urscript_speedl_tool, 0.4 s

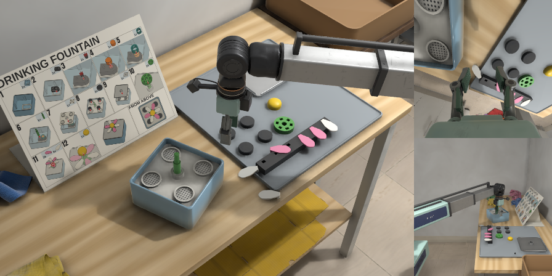R 59 990 969, 0 100 0, 30 0 95, 52. Base. Camera 1109, 0 72 69, 100 0 0

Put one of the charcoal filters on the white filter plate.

speedl(in_tool([-0.057, 0.073, 0.104, 0.00, -0.01, -0.34]), a=5)
rq_move(109)
set_base([0.000, 0.000, 0.000])
